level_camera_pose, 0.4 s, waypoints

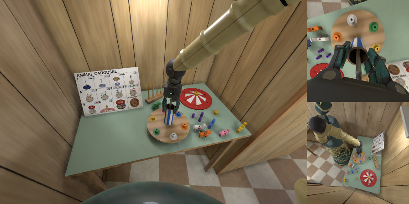R 93 481 475, -1 100 0, -95 -1 31, 51. Base. Head 3 43. Camera 674, 0 68 73, 100 0 0
R523620369499600500405499531051 B500500500 E500500

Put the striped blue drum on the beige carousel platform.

R523623369499600500405499531074
